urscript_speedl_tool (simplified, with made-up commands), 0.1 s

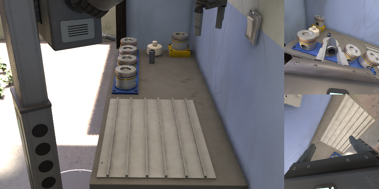R 225 291 1012, 0 100 0, -71 0 -71, 110. L -202 533 1666, 96 26 10, 12 -5 -99, 33. Base. Camera 700, 1 47 88, 100 -2 0

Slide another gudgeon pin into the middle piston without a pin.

right: speedl(in_tool([0.000, 0.000, 0.000, 0.00, 0.00, 0.00]), a=5)
right: rq_move(0)
left: speedl(in_tool([-0.158, -0.035, -0.062, -0.22, 0.59, 0.19]), a=5)
left: rq_move(214)
set_base([0.000, 0.000, 0.00])
